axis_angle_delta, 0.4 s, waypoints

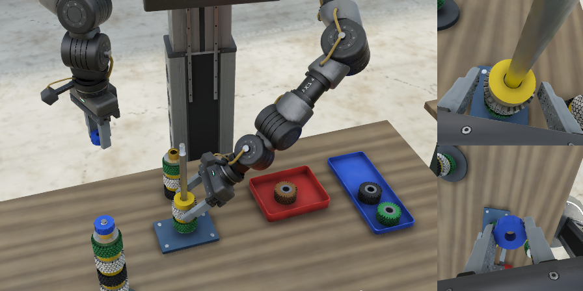R 518 -313 1079, 0 0 -100, -87 -50 0, 35. L 527 -142 858, 2 -78 -63, -100 -2 0, 74. Camera 1532 -260 1890, -75 15 -64, 19 98 1

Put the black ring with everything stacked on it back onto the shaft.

right position: 0.0 0.0 0.0; gripper: 2.5
left position: -0.4 6.6 0.6
